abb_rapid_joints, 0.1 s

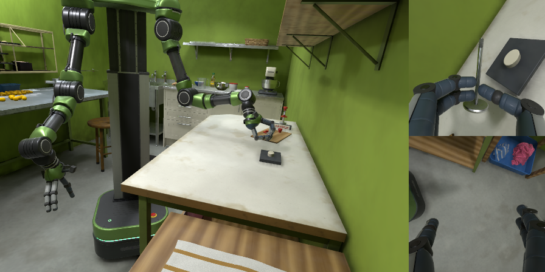R joints 10 24 45 13 -95 -6, 563 -246 685, 29 20 -94, 95 -21 24, 126, tips 0 -75 146, 12 74 147, -12 74 147. L joints 48 17 86 29 -81 19, 566 652 930, 67 54 -50, 10 -74 -66, 2, tips 0 10 129, 12 -9 130, -12 -9 130. Torso joints 657. Base. Camera 1463 39 1236, -91 28 -30, 28 96 7
T_ROB_R: MoveAbsJ [10.0,23.9,45.0,12.6,-95.0,-6.2], vmax, fine, tool0;
T_ROB_R: g_MoveTo 126.1;
T_ROB_R: Set_thumb [0.0,-74.9,145.6];
T_ROB_R: Set_index [11.5,73.6,146.7];
T_ROB_R: Set_middle [-11.5,73.6,146.7];
T_ROB_L: MoveAbsJ [48.0,16.7,86.2,28.7,-81.0,18.7], vmax, fine, tool0;
T_ROB_L: g_MoveTo 2.0;
T_ROB_L: Set_thumb [0.0,10.2,129.3];
T_ROB_L: Set_index [11.5,-9.1,130.3];
T_ROB_L: Set_middle [-11.5,-8.8,130.2];
Set_torso [656.6];
Set_base [0.0,0.0,0.0];

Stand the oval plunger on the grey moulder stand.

T_ROB_L: MoveAbsJ [46.0,15.2,86.8,31.7,-72.1,27.4], vmax, fine, tool0;
T_ROB_L: g_MoveTo 0.0;
T_ROB_L: Set_thumb [0.0,6.8,127.1];
T_ROB_L: Set_index [11.5,-6.6,129.6];
T_ROB_L: Set_middle [-11.5,-6.1,128.7];
Set_base [-0.1,0.1,0.0];
